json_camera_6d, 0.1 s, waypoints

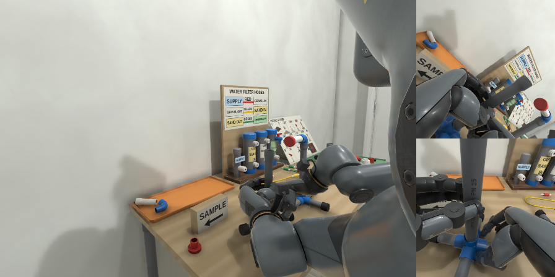R 190 223 553, -41 91 -6, -26 -5 97, 17, tips 17 23 124, 26 70 125, 6 44 75, -13 41 67. L 159 125 526, 67 -17 72, 74 5 -67, 13, tips 18 -32 123, 25 -61 125, 6 -62 124, -14 -43 56. Camera 351, -4 -99 -16
{"right": {"position": [0.190, 0.223, 0.553], "rotation": [-0.873, -0.416, -0.254, -0.256, -0.052, 0.965], "gripper": 0.017, "thumb": [0.017, 0.023, 0.124], "index": [0.026, 0.070, 0.125], "middle": [0.006, 0.044, 0.075], "ring": [-0.013, 0.041, 0.067]}, "left": {"position": [0.159, 0.125, 0.526], "rotation": [-0.079, -0.985, -0.156, 0.739, 0.046, -0.672], "gripper": 0.013, "thumb": [0.018, -0.032, 0.123], "index": [0.025, -0.061, 0.125], "middle": [0.006, -0.062, 0.124], "ring": [-0.014, -0.043, 0.056]}}

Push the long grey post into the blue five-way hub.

{"right": {"position": [0.189, 0.220, 0.554], "rotation": [-0.872, -0.419, -0.254, -0.257, -0.052, 0.965], "gripper": 0.017, "thumb": [0.017, 0.023, 0.124], "index": [0.025, 0.070, 0.125], "middle": [0.006, 0.044, 0.075], "ring": [-0.013, 0.041, 0.066]}, "left": {"position": [0.160, 0.126, 0.525], "rotation": [-0.069, -0.985, -0.161, 0.740, 0.058, -0.670], "gripper": 0.001, "thumb": [0.026, -0.075, 0.099], "index": [0.023, -0.037, 0.114], "middle": [0.006, -0.040, 0.113], "ring": [-0.013, -0.042, 0.056]}}
